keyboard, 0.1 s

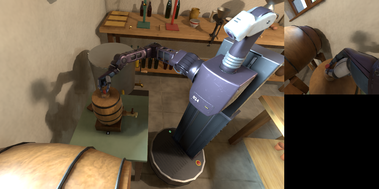R -176 547 513, 11 57 -81, -99 2 -12, 3, tips 14 29 104, 14 51 105, 6 38 53, -9 36 47, -18 35 43. Base. Camera 841, 4 74 67, 100 -5 0

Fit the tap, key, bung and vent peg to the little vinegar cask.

> x3 thumb -2 0 0
